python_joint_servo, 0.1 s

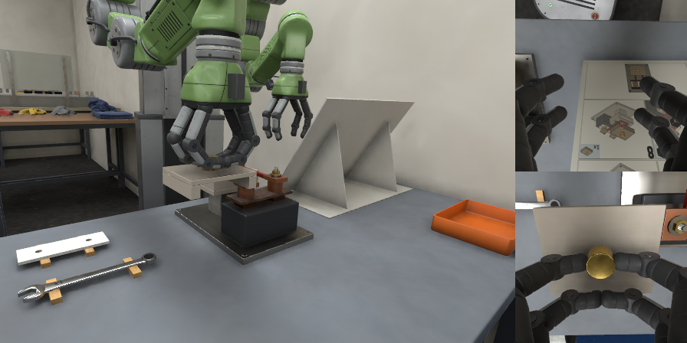R joints -11 -2 61 49 127 139 35, 527 -107 157, -1 0 -100, -22 98 0, 18, tips 18 -17 131, 18 17 131, -18 6 126, -18 -6 126. L joints -2 -58 54 121 111 158 35, 250 190 167, 0 0 -100, -20 98 0, 72, tips 18 44 146, 18 -44 147, -18 -44 147, -18 44 147. Torso joints 807. Base. Camera 948 -262 271, -86 45 -25, 46 89 5
right.servo_j([-0.197, -0.037, 1.065, 0.857, 2.211, 2.433, 0.618])
right.gripper.move(0.018)
right.move_thumb(0.018, -0.017, 0.131)
right.move_index(0.018, 0.017, 0.131)
right.move_middle(-0.018, 0.006, 0.126)
right.move_ring(-0.018, -0.006, 0.126)
left.servo_j([-0.038, -1.021, 0.942, 2.112, 1.941, 2.763, 0.607])
left.gripper.move(0.072)
left.move_thumb(0.018, 0.044, 0.146)
left.move_index(0.018, -0.044, 0.147)
left.move_middle(-0.018, -0.044, 0.147)
left.move_ring(-0.018, 0.044, 0.147)
torso.move(0.807)
base.move(0.000, 0.000, 0.000)

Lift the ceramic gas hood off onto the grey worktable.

right.servo_j([-0.153, 0.109, 0.818, 0.842, 2.362, 2.206, 0.728])
right.gripper.move(0.003)
right.move_thumb(0.018, -0.009, 0.127)
right.move_index(0.018, 0.002, 0.123)
right.move_middle(-0.018, 0.003, 0.124)
right.move_ring(-0.018, -0.004, 0.125)
left.servo_j([-0.038, -1.021, 0.940, 2.113, 1.942, 2.763, 0.607])
left.gripper.move(0.073)
left.move_thumb(0.018, 0.044, 0.147)
left.move_index(0.018, -0.044, 0.146)
left.move_middle(-0.018, -0.044, 0.146)
left.move_ring(-0.018, 0.044, 0.146)
